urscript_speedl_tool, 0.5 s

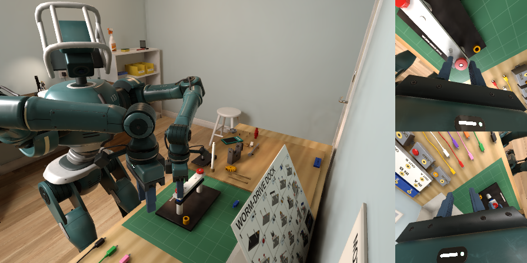R -111 398 451, 0 100 -1, -56 1 83, 38. L -47 523 650, 0 100 0, 14 0 -99, 38. Base. Camera 637, 1 42 91, 100 -3 0

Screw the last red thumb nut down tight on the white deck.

speedl(in_tool([0.000, 0.000, 0.000, 0.00, 0.00, 0.00]), a=5) # right
rq_move(168) # right
speedl(in_tool([0.000, 0.001, 0.000, 0.00, 0.00, 0.40]), a=5) # left
rq_move(203) # left
set_base([0.000, 0.000, 0.000])
